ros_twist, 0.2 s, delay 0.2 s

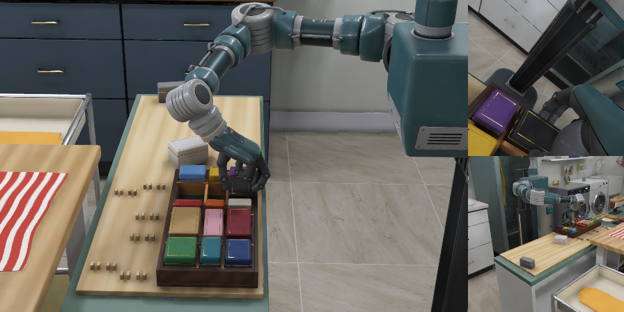R 412 14 874, 0 2 -100, -100 0 0, 42, tips 15 17 124, 24 74 125, 7 74 125, -10 43 56, -22 41 51. Base. Camera 411 1326 1647, 1 -88 -47, -100 -2 1

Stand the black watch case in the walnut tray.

twist: {linear: {x: 0.000, y: 0.001, z: -0.008}, angular: {x: 0.00, y: 0.00, z: 0.00}}
gripper: {position: 0.028}
thumb: {thumb_x: 0.000, thumb_y: 0.000, thumb_z: 0.000}
index: {index_x: 0.000, index_y: 0.000, index_z: 0.000}
middle: {middle_x: 0.000, middle_y: 0.000, middle_z: 0.000}
ring: {ring_x: 0.000, ring_y: 0.000, ring_z: 0.000}
little: {little_x: 0.000, little_y: 0.000, little_z: 0.000}
cmd_vel: {linear: {x: 0.000, y: 0.000}, angular: {z: 0.00}}
